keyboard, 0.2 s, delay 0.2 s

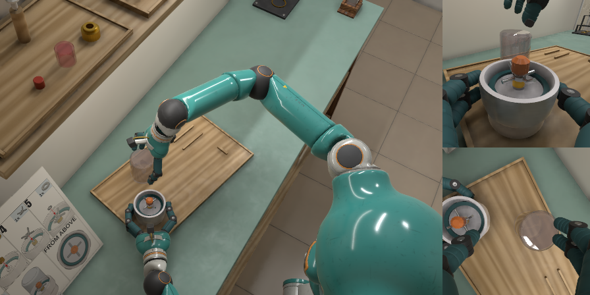R -107 1181 761, -31 95 1, -39 -14 91, 92, tips 0 -55 146, 12 54 147, -12 54 147. L -90 1268 666, -18 16 97, 98 -1 18, 84, tips 0 54 145, 12 -47 147, -12 -48 147. Base. Camera 1321, 7 82 57, 100 -9 0

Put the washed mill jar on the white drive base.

R> a3 f3 w16 k1 l6 L> x14
